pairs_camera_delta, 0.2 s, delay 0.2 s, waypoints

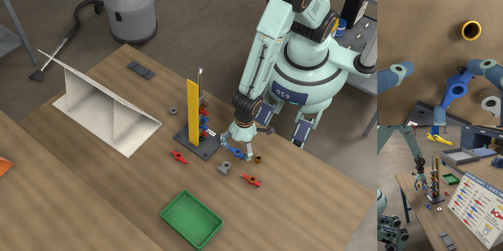R 184 75 1359, 2 59 80, -64 63 -45, 80, tips 0 -47 146, 42 23 147, -42 24 147. Base. Camera 1171, -2 -59 -80

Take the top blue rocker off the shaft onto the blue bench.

position x=+0 y=+9 z=+12 rotation rx=+0.3 ry=+0.5 rz=-0.3 grip=-15 thumb thumb_x=+0 thumb_y=+0 thumb_z=+0 index index_x=-21 index_y=-2 index_z=-3 middle middle_x=+20 middle_y=-3 middle_z=-3 | base forward=+0 left=+0 turn_left=+0.0
